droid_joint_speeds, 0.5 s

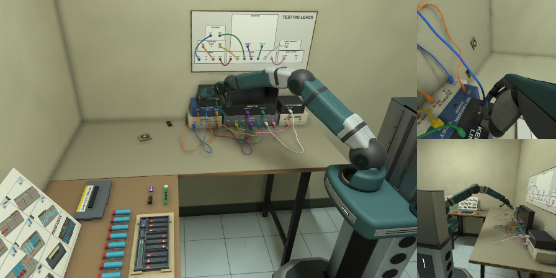R joints 53 53 59 9 -62, 531 -671 1016, -11 -74 -66, 99 -15 0, 5, tips 18 33 107, 18 59 108, 6 45 63. Torso joints 606. Base. Camera 695 767 1633, -10 -85 -51, -99 11 2

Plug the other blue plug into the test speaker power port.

[0.00, 0.19, -0.23, 0.07, 0.00, 0.99, 0.000, 0.000, 0.000, 0.000, 0.000, 0.000, 0.000, 0.000, 0.000, 0.000, 0.000, 0.000, 0.000]
